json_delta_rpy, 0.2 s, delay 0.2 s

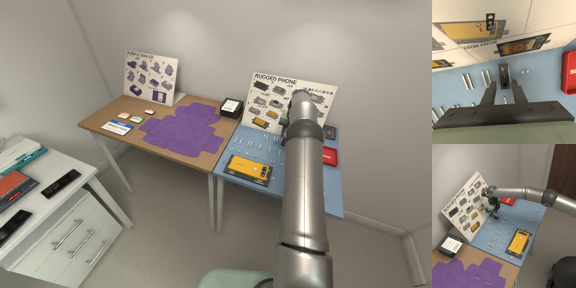R 741 -162 54, 3 -1 -100, -43 -90 0, 33. Base. Camera 14 156 691, 71 5 -70, 7 -100 0

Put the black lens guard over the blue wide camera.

{"arm": {"position": {"x": -2.5, "y": 0.9, "z": -12.7}, "rotation": {"roll": -0.2, "pitch": -0.5, "yaw": 0.0}}}
